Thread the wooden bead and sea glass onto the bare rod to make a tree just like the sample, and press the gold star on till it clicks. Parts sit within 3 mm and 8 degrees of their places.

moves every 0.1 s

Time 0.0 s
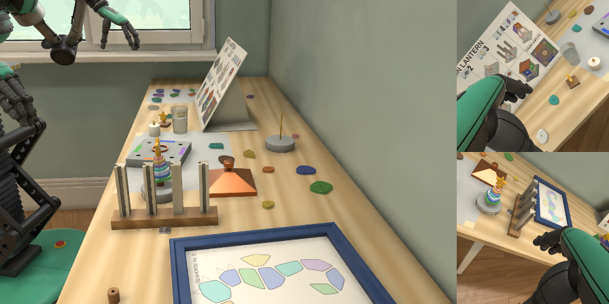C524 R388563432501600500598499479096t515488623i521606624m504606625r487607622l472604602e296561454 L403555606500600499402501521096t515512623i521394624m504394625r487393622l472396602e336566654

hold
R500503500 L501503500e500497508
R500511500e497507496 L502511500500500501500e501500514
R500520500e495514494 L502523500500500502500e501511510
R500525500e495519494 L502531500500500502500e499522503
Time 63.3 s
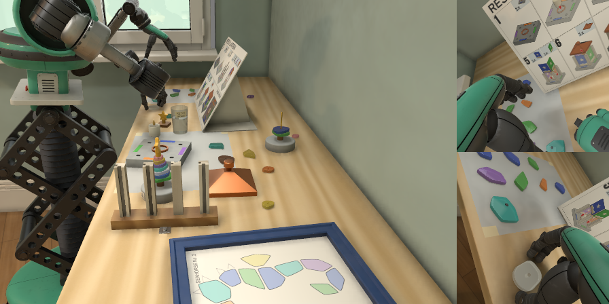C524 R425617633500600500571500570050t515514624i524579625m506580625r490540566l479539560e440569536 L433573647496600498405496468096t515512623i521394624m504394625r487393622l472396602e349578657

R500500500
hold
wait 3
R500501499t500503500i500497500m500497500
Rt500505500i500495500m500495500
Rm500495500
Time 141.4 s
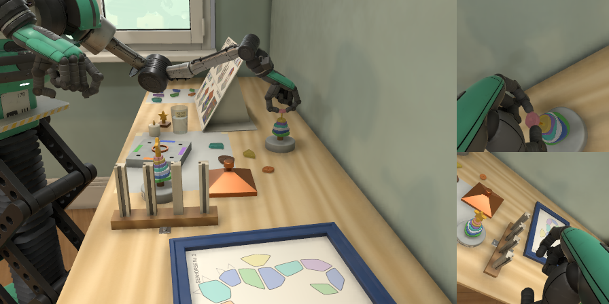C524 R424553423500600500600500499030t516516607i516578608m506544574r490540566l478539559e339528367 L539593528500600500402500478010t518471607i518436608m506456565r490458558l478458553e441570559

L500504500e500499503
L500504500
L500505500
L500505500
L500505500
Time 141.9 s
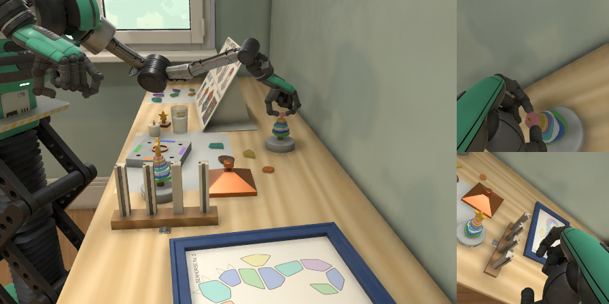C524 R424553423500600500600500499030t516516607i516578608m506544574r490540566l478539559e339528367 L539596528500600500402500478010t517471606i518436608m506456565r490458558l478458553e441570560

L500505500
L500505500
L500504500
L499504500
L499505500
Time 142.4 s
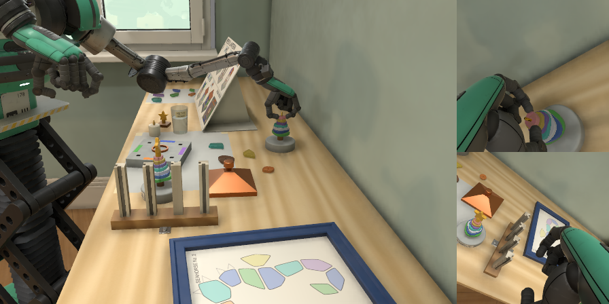C524 R424553423500600500600500499030t516516607i516578608m506544574r490540566l478539559e339528367 L539598528501600500402501478010t517471606i518436608m506456565r490458558l478458553e440571559

L500507500t501498499
L500500500500500500500
hold
hold
hold
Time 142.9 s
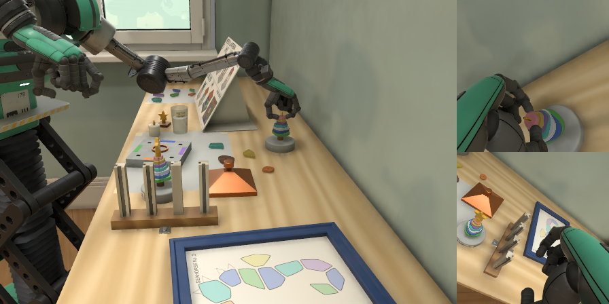C524 R424553423500600500600500499030t516516607i516578608m506544574r490540566l478539559e339528367 L539598528501600500402501478010t518471606i518436608m506456565r490458558l478458553e440571560

hold
hold
hold
L500500500500500501500t500499500i500502499
Lt500501500i500500501
Li500499500
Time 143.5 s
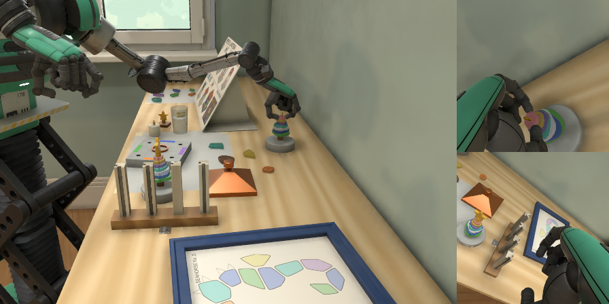C524 R424553423500600500600500499030t516516607i516578608m506544574r490540566l478539559e339528367 L539598528500600500402500478010t518471607i518436608m506456565r490458558l478458553e441571559

Lt500502500i500498500
Lt500503500i500498499
Lt500504500i500497500
Lt499507501i499493500m500501504r500500502l500502502
Lt499504500i499494500m500500506l500502503
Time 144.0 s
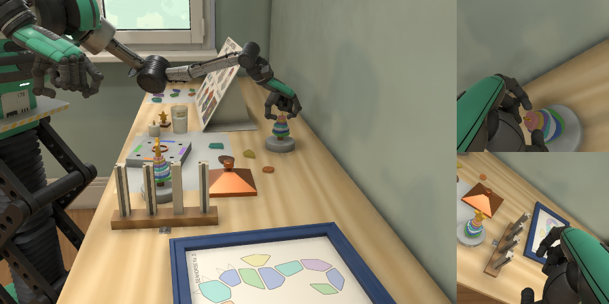C524 R424553423500600500600500499030t516516607i516578608m506544574r490540566l478539559e339528367 L539599528500600500402500478020t518478607i517430608m506457567r490458559l478460554e441571559

Lt499502500m500500506r501503504l500501502
Lm500500505r500501503l500500502
Lr500499503
Lm500500502r500499503l501500502
Lr500500502
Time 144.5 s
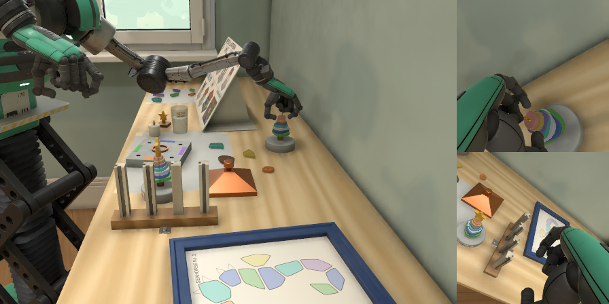C524 R424553423500600500600500499030t516516607i516578608m506544574r490540566l478539559e339528367 L539599528500600500402500478022t517479607i517427608m506457574r490459564l479460557e441571559

Lm500500501l500500502
Lr500501501l500500502
L500494501
L500485500r500501501
L500475500l501501501
L500469500r500500501
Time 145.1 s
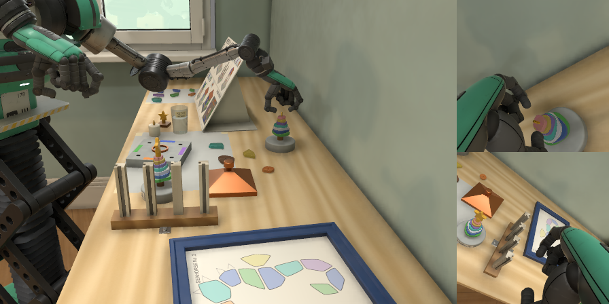C524 R424553423500600500600500499030t516516607i516578608m506544574r490540566l478539559e339528367 L539591528500600500402500478022t517479607i517427608m506457574r490460566l479461560e442569559

L500469500
L500473500
L499482500
hold
L500498500
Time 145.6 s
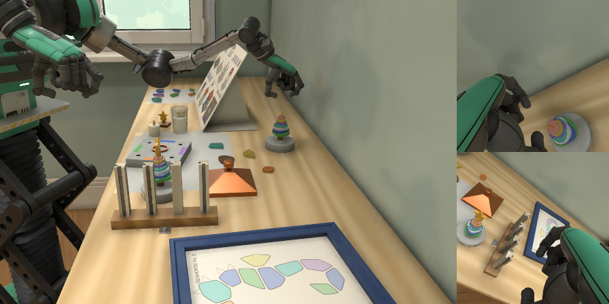C524 R424553423500600500600500499030t516516607i516578608m506544574r490540566l478539559e339528367 L539582528500600500402500478022t517479607i517427608m506457574r490460566l479461560e445566559

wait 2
Lt500500501i500499502m500500501
Lt500506509i500491511m499498513
Lt502517516i501479517m498488534
Lt500527514i505472512m499458546
Lt499525507i506482505m501446534
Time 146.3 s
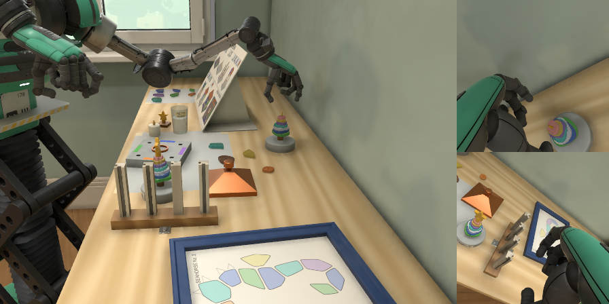C524 R424553423500600500600500499030t516516607i516578608m506544574r490540566l478539559e339528367 L539582528500600500402500478057t518496622i518405625m504443611r490460566l479461560e445566559

Lt499516501i505493501m502457514
Lt498507499i503496500m501475502
Lm500488500
Lt498499500i501500500m500499500
L495494499500501500500t499494501i500508501m500510500
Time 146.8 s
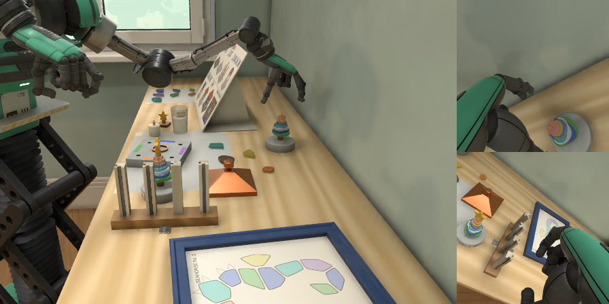C524 R424553423500600500600500499030t516516607i516578608m506544574r490540566l478539559e339528367 L539582528500600500402500478096t515512623i524395624m506395625r490460566l479461560e445566559

L486484496500502500500t500489501i500514501m500512500
L477472493500503500500t500485501i500513500m500512500
L470464491500504500500t500488500i500511500m500512500
L466459489500505500500t500489500i500512500m500512500
L463459488500506501500t500488500i500512500m500512500
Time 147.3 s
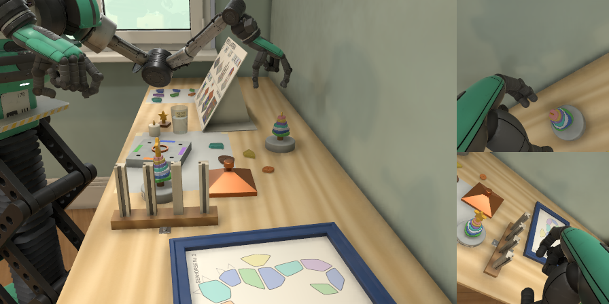C524 R424553423500600500600500499030t516516607i516578608m506544574r490540566l478539559e339528367 L527567524501600500401501484063t515494624i523415626m506416625r490460566l479461560e444566561

L461460486500506501500t500488500i500511500m500512500
L459463485500505501500t500490500i500512500m500512500
L457467483500505501500t500490500i500505500m500505500e506488506
L455472480499506501500t500491500i500506500m500505500e507470528
L454481477500506501500t500499499m500503499r500500499l500500499e506463537
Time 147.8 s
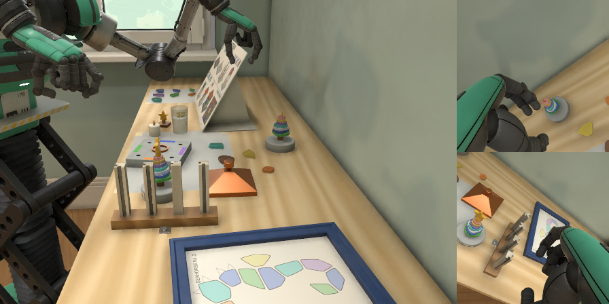C524 R424553423500600500600500499030t516516607i516578608m506544574r490540566l478539559e339528367 L505549515501600500400501494032t515477625i524430626m506430626r490460566l479461560e446560566

L453494475500506501500t500496499i500506499m500506499r500500497l500500498e503468529
L461512474499506501500t499500500i500501500m501500500r499500500l500499500e499479522
L474530473499507501500t500495500i500502500m500501500r499500500l500499500e495486519
L491543477500507502500t500500501i500499500m500499500r500500502l500500501e493495515
L504546483499507501500t500498500i500501500m500501500r501500501
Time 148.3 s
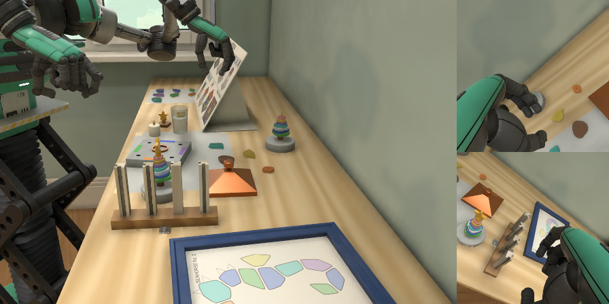C524 R424552423500600500600500499030t516516607i516578608m506544574r490540566l478539559e339528367 L489558503501600501400501506025t515473624i524434625m506433625r489460565l478461559e445549578

L510541490499505501500t500501500i500498500m500499500
L511531494499504500500i500499500
L508518496
hold
L500501500
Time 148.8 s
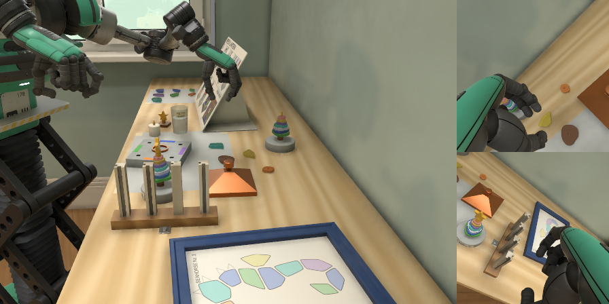C524 R424553423500600500600500499030t516516607i516578608m506544574r490540566l478539559e339528367 L493572499500600500401500512027t515474624i524433625m506432625r490460566l479461560e443553579

Lt500499500
hold
L500500500 B500500503
B498499511
B496497521
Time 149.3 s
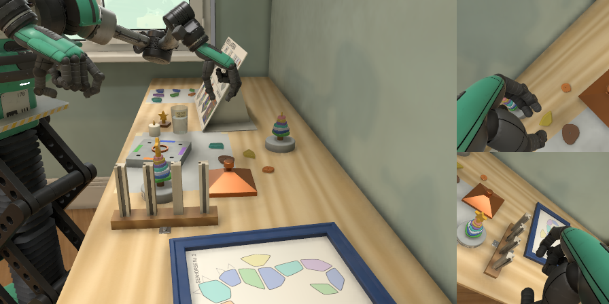C524 R425553424500600500600500500030t516516607i516578608m506544574r490540566l478539559e340528367 L492572501500600500401500510026t515473624i524433625m506432625r490460566l479461560e441553580

B495495532
B493494542
B491494552
B490493560
B490491567
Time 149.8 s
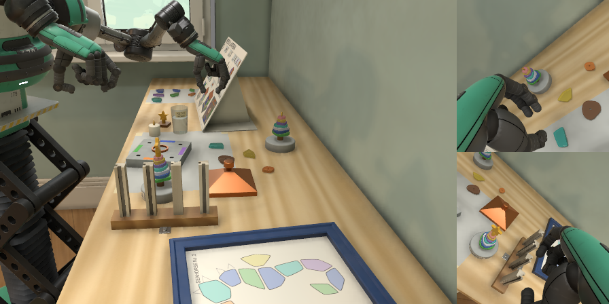C524 R430553435500600500599500517030t516516607i516578608m506544574r490540566l478539559e356528365 L484572522501600500400501494026t515473624i524433625m506432625r490460566l479461560e421553592

B489490573
B488489578
B487489581
B487489582
B487489582
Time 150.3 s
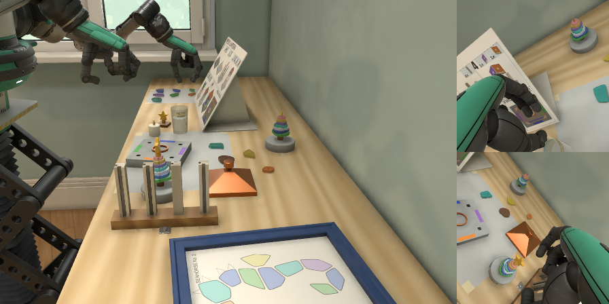C524 R436553455500600500590500544030t516516607i516578608m506544574r490540566l478539559e385528368 L464572554501600500406501466026t515473624i524433625m506432625r490460566l479461560e383553604

B487489580
B488490577
B488490572
B489491566
B490492559
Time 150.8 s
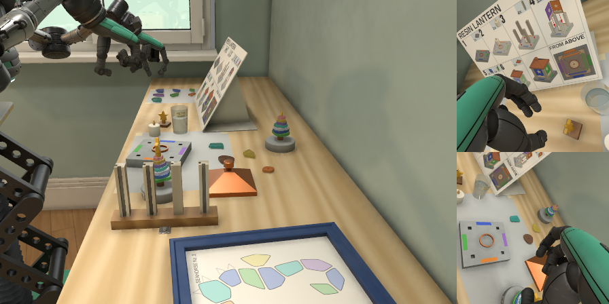C524 R436553476500600500575500566030t516516607i516578608m506544574r490540566l478539559e410528377 L436572578501600500419501442026t515473624i524433625m506432625r490460566l479461560e345553604

B492493551
B494495541
B495496531
B497497520
B498499509
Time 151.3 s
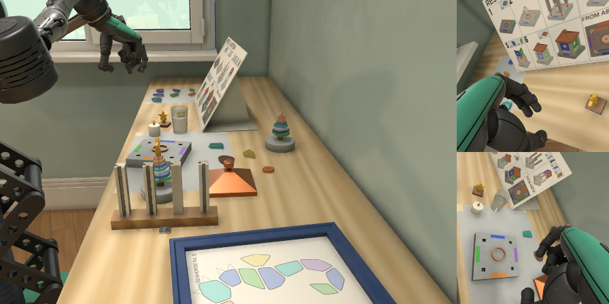C524 R434553486500600500565500576030t516516607i516578608m506544574r490540566l478539559e422528385 L419572588501600500427501431026t515473624i524433625m506432625r490460566l479461560e326553601

hold
hold
hold
hold
L506507497500496500500
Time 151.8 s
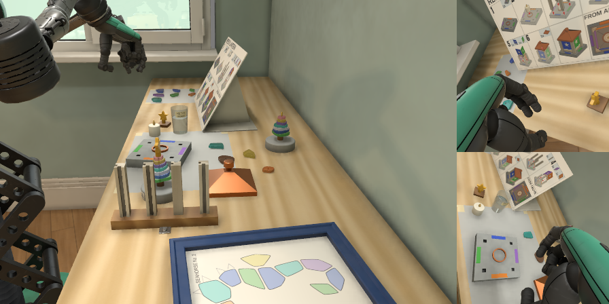C524 R433553486500600500565500576030t516516607i516578608m506544574r490540566l478539559e422528385 L419572588500600500428501431026t515473624i524433625m506432625r490460566l479461560e325553601

L513515494500491500500
L520523490500487500500
L524527488500484500500
L526530487500483500500
L526530487501482500500
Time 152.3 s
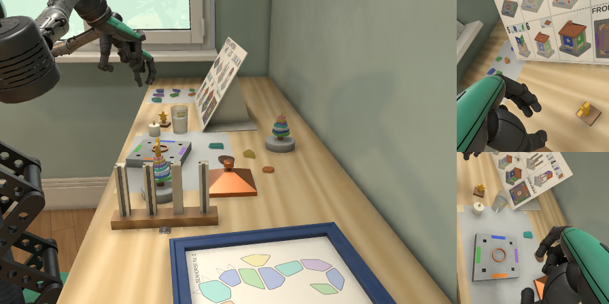C524 R433553486500600500565500576030t516516607i516578608m506544574r490540566l478539559e422528385 L429584583500600499446500416026t515473624i524433625m506432625r490460566l479461560e340561593

L524529488501483500500
L522526489500485500500
L517521492500488500500
L512514494501491499500
L506507497
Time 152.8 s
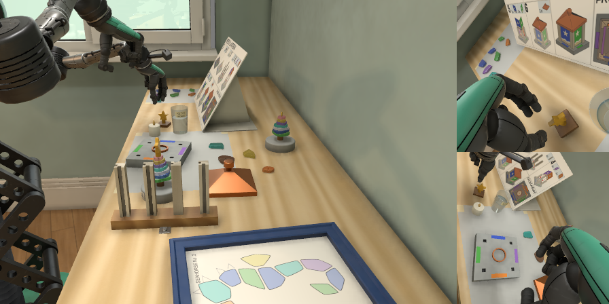C524 R433553486500600500565500576030t516516607i516578608m506544574r490540566l478539559e422528385 L440596578500600500468500405026t515473624i524433625m506432625r490460566l479461560e353567583

L502502499500499500500
hold
hold
hold
hold
L504503503500497499500t500498500i500501500
